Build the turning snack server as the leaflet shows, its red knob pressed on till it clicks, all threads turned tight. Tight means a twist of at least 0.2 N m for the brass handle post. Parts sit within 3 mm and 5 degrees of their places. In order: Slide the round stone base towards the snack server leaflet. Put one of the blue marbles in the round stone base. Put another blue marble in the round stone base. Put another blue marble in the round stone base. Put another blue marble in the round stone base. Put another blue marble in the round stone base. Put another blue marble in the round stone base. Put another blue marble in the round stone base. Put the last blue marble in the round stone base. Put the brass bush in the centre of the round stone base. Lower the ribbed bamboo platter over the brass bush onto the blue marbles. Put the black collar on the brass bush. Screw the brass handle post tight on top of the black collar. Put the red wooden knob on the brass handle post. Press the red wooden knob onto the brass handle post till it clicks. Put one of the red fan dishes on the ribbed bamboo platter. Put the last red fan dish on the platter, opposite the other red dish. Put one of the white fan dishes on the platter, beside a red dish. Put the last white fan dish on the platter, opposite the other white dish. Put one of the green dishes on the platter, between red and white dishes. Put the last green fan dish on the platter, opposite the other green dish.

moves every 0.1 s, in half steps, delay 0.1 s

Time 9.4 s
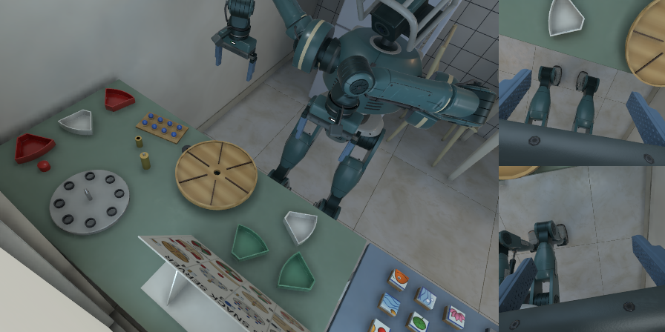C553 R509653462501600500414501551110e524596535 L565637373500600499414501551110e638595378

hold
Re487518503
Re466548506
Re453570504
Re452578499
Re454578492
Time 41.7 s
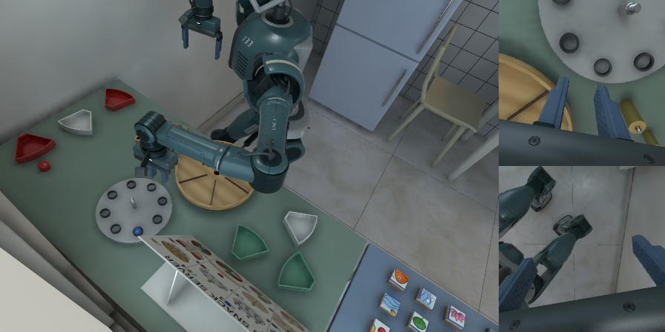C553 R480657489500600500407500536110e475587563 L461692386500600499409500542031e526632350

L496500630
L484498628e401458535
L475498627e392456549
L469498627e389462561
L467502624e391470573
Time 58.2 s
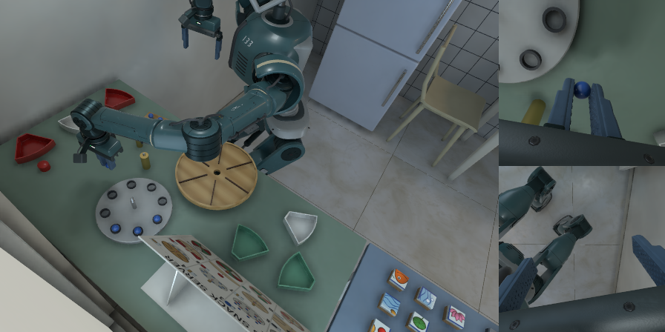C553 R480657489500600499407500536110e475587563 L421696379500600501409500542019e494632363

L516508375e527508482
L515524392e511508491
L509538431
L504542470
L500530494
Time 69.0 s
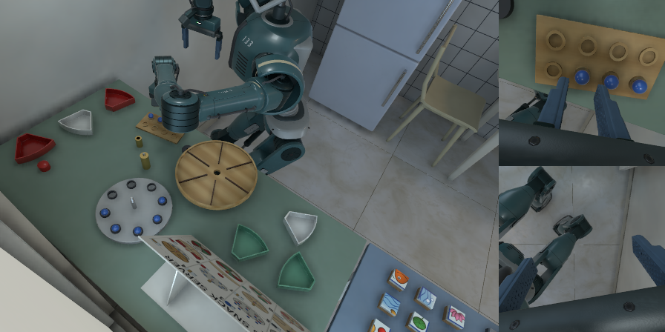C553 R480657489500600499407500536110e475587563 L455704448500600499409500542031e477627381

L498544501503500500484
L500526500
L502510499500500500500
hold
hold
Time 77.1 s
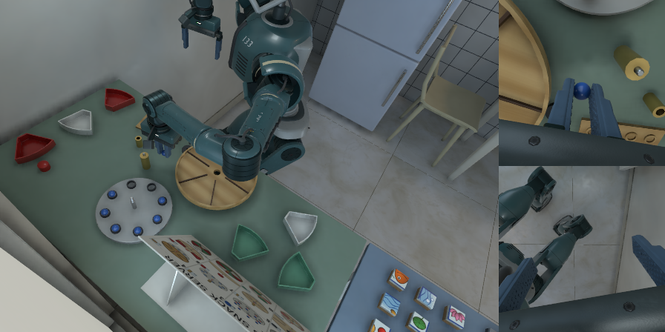C553 R480657489500600499407500536110e475587563 L457697396500600501409500542019e519631352

L469522397
L479536436e500504500
L491540471
L496526493
hold
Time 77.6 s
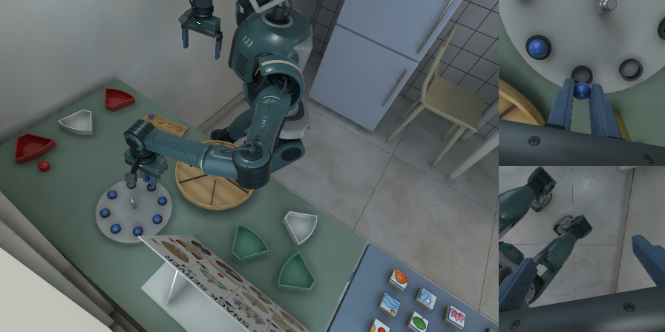C553 R480657489500600499407500536110e475587563 L452704378500600500409500542019e521633351

hold
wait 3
L500500503
hold
hold
hold
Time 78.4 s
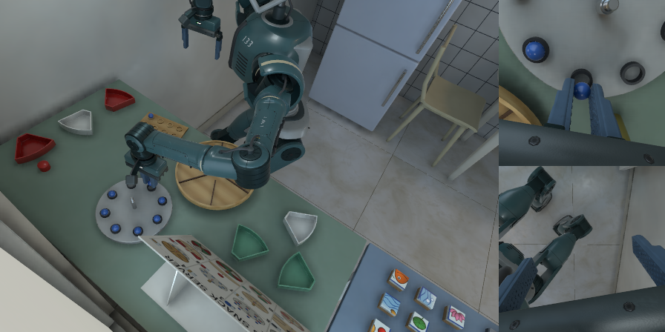C553 R480657489500600499407500536110e475587563 L452704378500600500409500542019e520633351

L500514500
L499526498500500500512
L500522497
hold
L500500500
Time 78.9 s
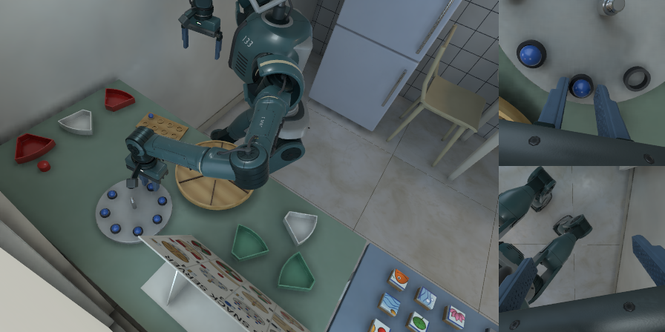C553 R480657489500600499407500536110e475587563 L452708378500600500409500542031e520634351

L498494501
L500474503
L498448510
L491428539
L485424574
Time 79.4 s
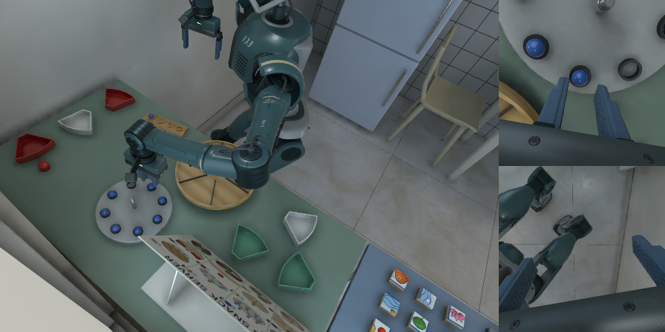C553 R480657489500600500407500536110e475587563 L451698381500600500409499542031e519632351

L480442605e439460524
L474466623
L473486631
L473498634502500499500
L473504631e406476565
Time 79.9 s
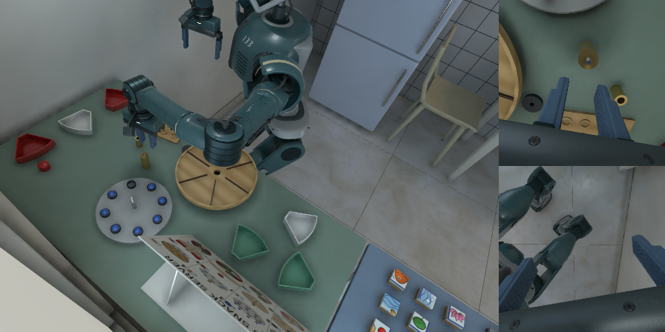C553 R480657489500600500407500536110e475587563 L445690413500600500409500542031e499623362

L473506631e406476578
L473506631
L473508631
L476518622
L478530606
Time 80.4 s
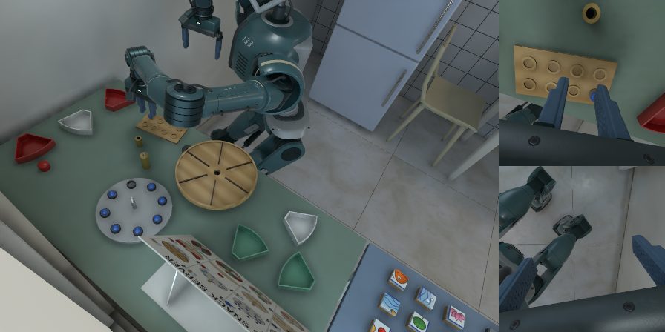C553 R480657489500600500407500536110e475587563 L437693450500600500409500542031e476621385

L485542568
L492544528e481518527
L498528504e494508508
L500510497
hold
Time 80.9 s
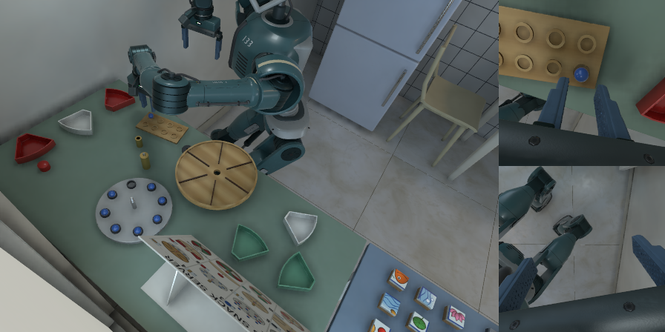C553 R480657489500600499407500536110e475587563 L436700456500600500409500542031e470624393

hold
hold
hold
L500522500
L500544500
L500552500
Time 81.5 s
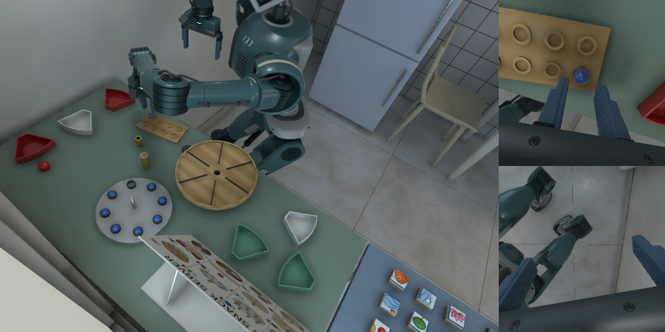C553 R480657489500600499407500536110e475587563 L436706456500600500409500542031e470626393

L498542501500500500484
L500524500
hold
L500500500
L500496500
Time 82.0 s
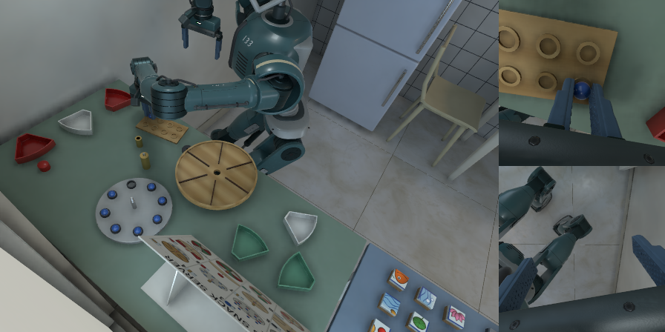C553 R480657489500600499407500536110e475587563 L436710456500600500409500542019e469629394

L499476498
L496452490
L483442456
L468448417
L459468388e538488443
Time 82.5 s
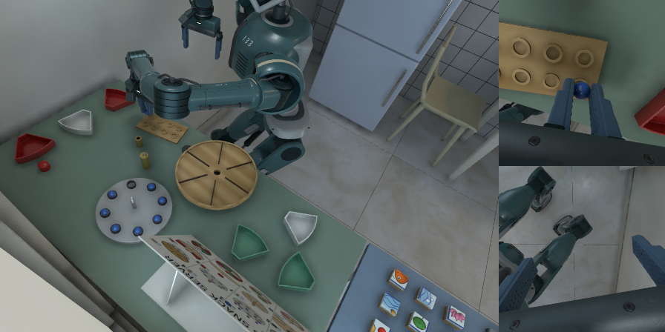C553 R480657489500600499407500536110e475587563 L432700447500600500409500542019e473625387

L458486378
L465494374
L478496371
L496496366
L512496370e561504442
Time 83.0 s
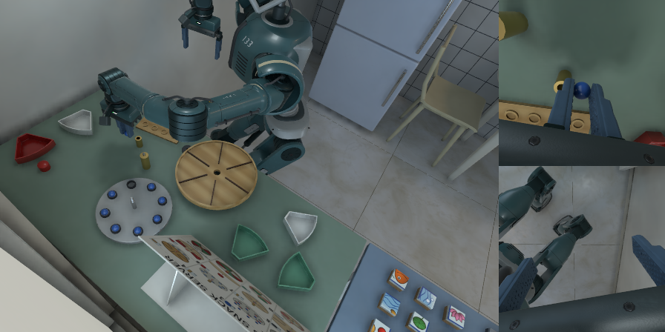C553 R480657489500600499407500536110e475587563 L426697413500600501409500542019e486627371

L528494373e571504441
L539496377e576506445
L544508386e574512452
L541522401e561518463
L524534437e537516479
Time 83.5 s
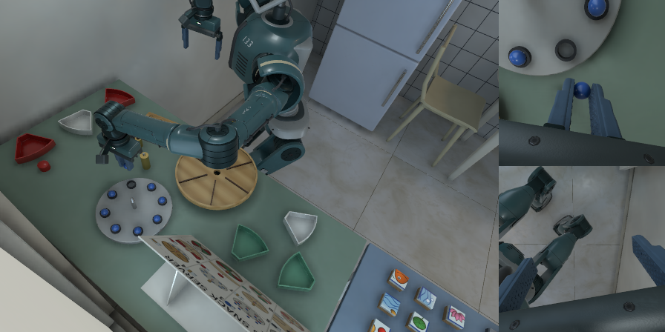C553 R480657489500600499407500536110e475587563 L436699380500600501409500542019e504629357

L511540472
L503530495
L500512500
hold
hold
L500512500
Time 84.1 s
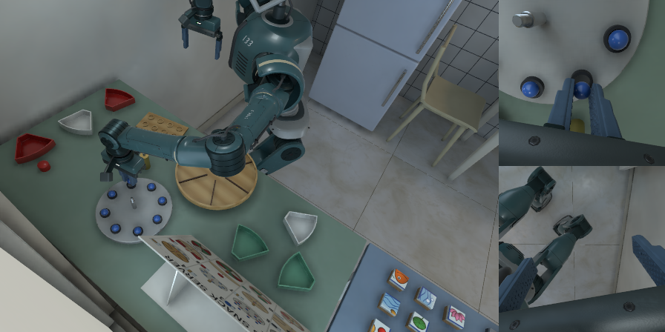C553 R480657489500600499407500536110e475587563 L436704379500600500409500542019e506631357

L500522500500500500512
L499518498
L499506498
hold
L500496500
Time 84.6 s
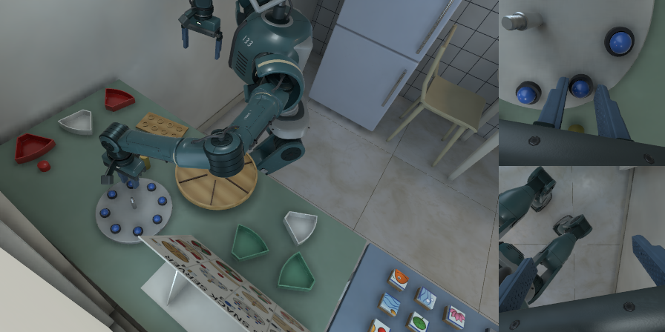C553 R480657489500600499407500536110e475587563 L436707379500600500409500542031e505632357

L500478500
L500454506
L498432528
L495424555500500500511
L492438586
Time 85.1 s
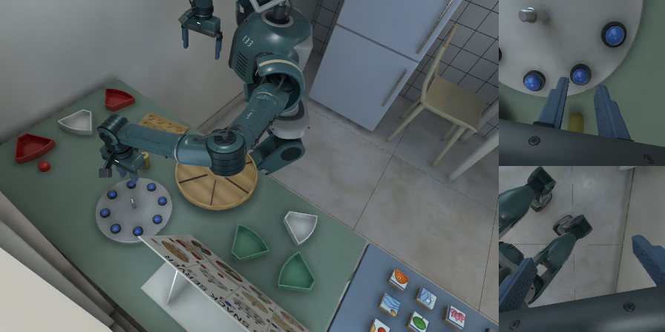C553 R480657489500600500407500536110e475587563 L436695384500600500409500542035e505628357

L491464609e455468531
L490488620
L489500618
L490514611
L493524599
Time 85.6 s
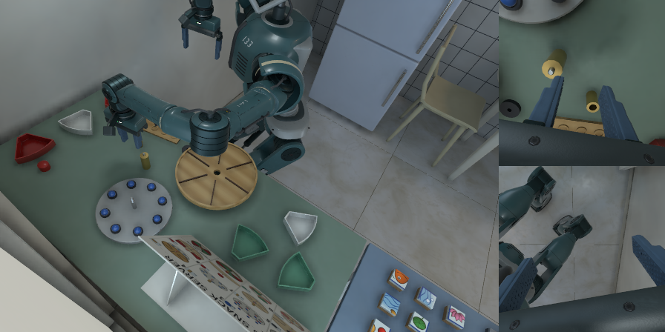C553 R480657489500600500407500536110e475587563 L433691414500600500409500542042e491623367

L495532565
L498532534
L498522510
hold
hold
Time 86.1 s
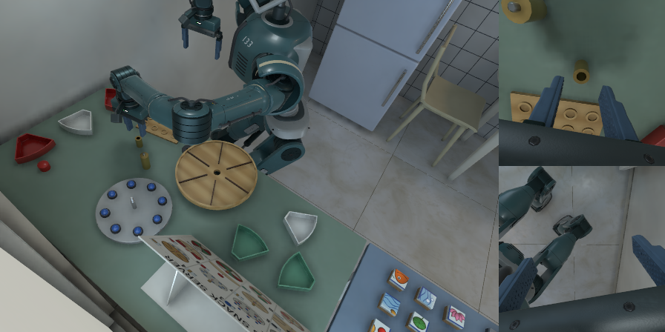C553 R480657489500600500407500536110e475587563 L432697423500600500409500542042e485625372

hold
hold
L502524499
L502548499
L502558499e490516506
L500548500500500500460e493514504
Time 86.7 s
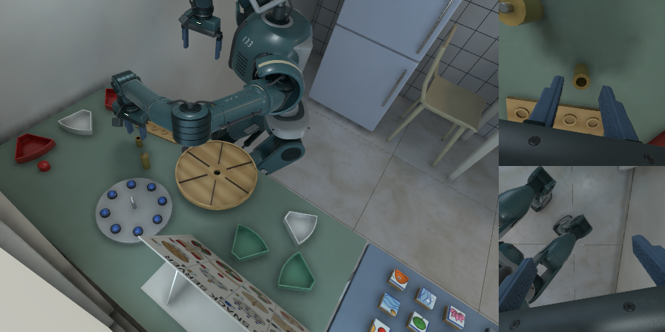C553 R480657489500600499407500536110e475587563 L433704423500600500409500542042e484628373

L501528502500500500460e497512500
L500510500500500500460e498504501
hold
hold
hold
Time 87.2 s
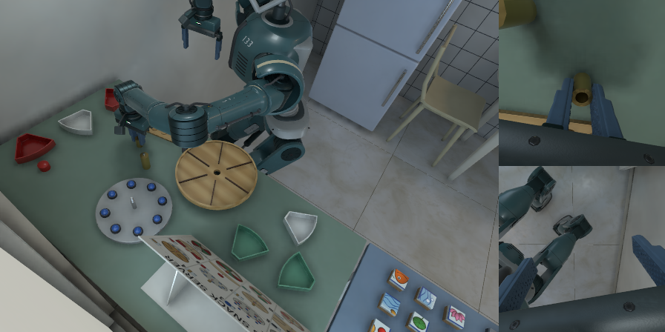C553 R480657489500600500407500536110e475587563 L433709423500600500409500542020e483629373

L500496500
L498474494
L494452481
L485440446
L477442409
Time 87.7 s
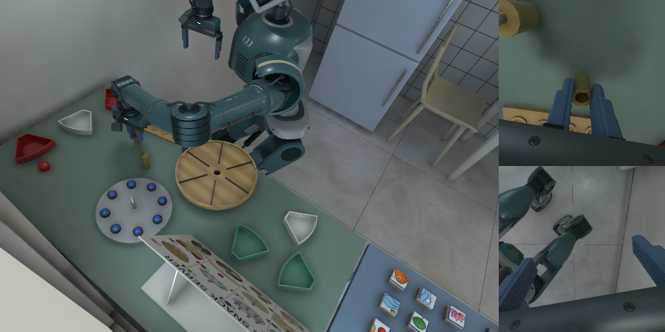C553 R480657489500600499407500536110e475587563 L431700418500600500409500542020e486627370

L472450384500500500500
L477458375
L494460373498500501500e546492468
L513458375
L537458381
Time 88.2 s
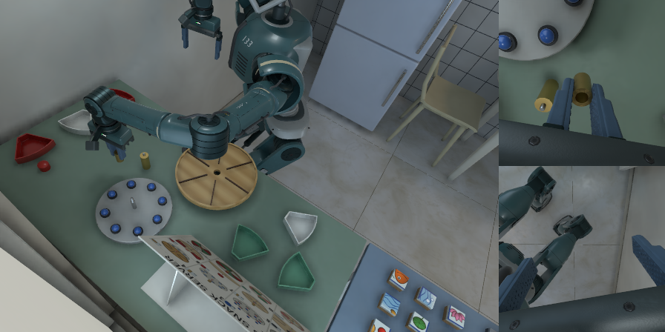C553 R480657489500600499407500536110e475587563 L428688386500600500409500542020e499625361

L554462385
L564472394
L562486407
L543510439
L521530472
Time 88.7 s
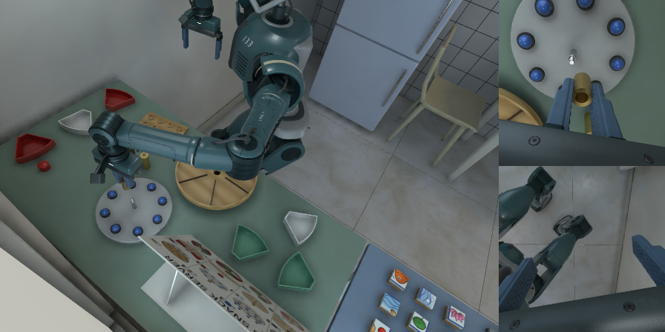C553 R480657489500600499407500536110e475587563 L443683361500600501409499542020e517629352

L506528492
hold
hold
hold
L498500501
L498504501
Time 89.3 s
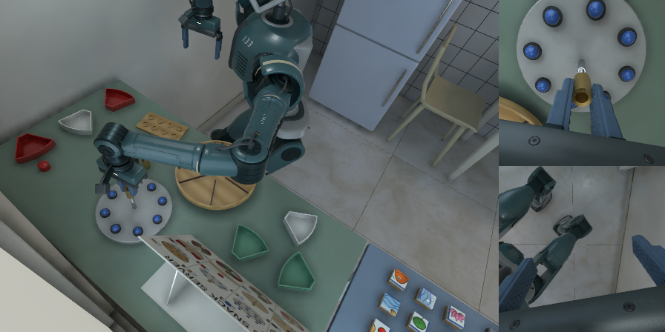C553 R480657489500600499407500536110e475587563 L443687359500600500409500542020e518630352

L500506500
L500506500
L500506500
L500510500
L500512500
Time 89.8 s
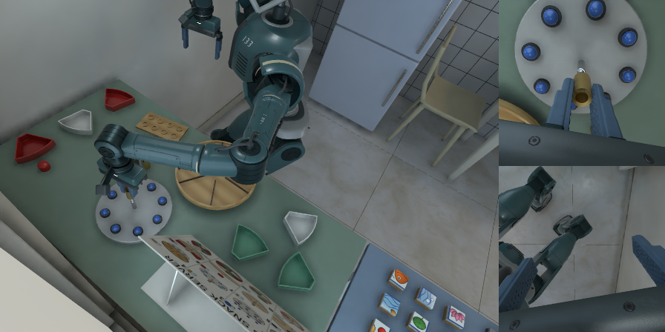C553 R480657489500600499407500536110e475587563 L443689360500600500409500542020e518631352

L500510500
L500510500
L500510500
L500512500
L500510500
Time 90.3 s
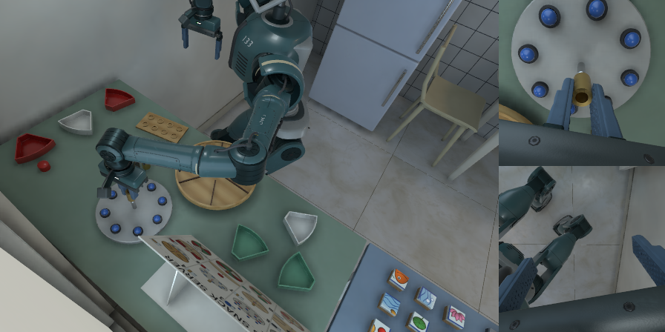C553 R480657489500600499407500536110e475587563 L443692359500600500409500542020e518631352

L500510500e503496500
L500510500e498494501
L500510500
L500512500
L500512500
